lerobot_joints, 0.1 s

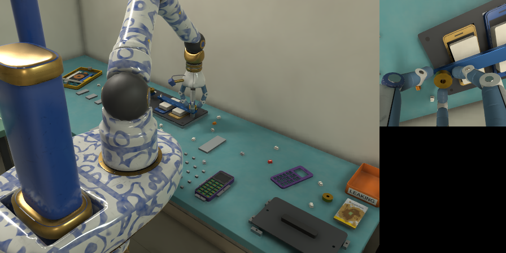R joints -37 52 -24 90 27 45 -34, 545 187 864, 0 0 -100, 80 59 0, 36, tips 0 -26 147, 22 13 146, -23 13 147. Torso joints 580. Base. Camera -438 -591 1516, 67 54 -51, 64 -77 2
{"j1.pos": -37.4, "j2.pos": 51.7, "j3.pos": -23.8, "j4.pos": 89.5, "j5.pos": 26.8, "j6.pos": 44.5, "j7.pos": -34.2, "grip.pos": 25, "thumb_x.pos": 0.0, "thumb_y.pos": -25.9, "thumb_z.pos": 146.6, "index_x.pos": 22.2, "index_y.pos": 12.9, "index_z.pos": 146.1, "middle_x.pos": -23.0, "middle_y.pos": 12.7, "middle_z.pos": 146.8, "t1.pos": 580.5, "forward.pos": 0.0, "left.pos": 0.0, "turn_left.pos": 0.0}

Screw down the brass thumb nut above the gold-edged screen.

{"j1.pos": -33.2, "j2.pos": 50.3, "j3.pos": -17.7, "j4.pos": 89.5, "j5.pos": 19.9, "j6.pos": 43.3, "j7.pos": -59.4, "grip.pos": 25, "thumb_x.pos": 0.0, "thumb_y.pos": -25.1, "thumb_z.pos": 146.0, "index_x.pos": 22.2, "index_y.pos": 13.1, "index_z.pos": 146.0, "middle_x.pos": -23.1, "middle_y.pos": 12.4, "middle_z.pos": 146.7, "t1.pos": 579.9, "forward.pos": -0.1, "left.pos": 0.0, "turn_left.pos": 0.0}
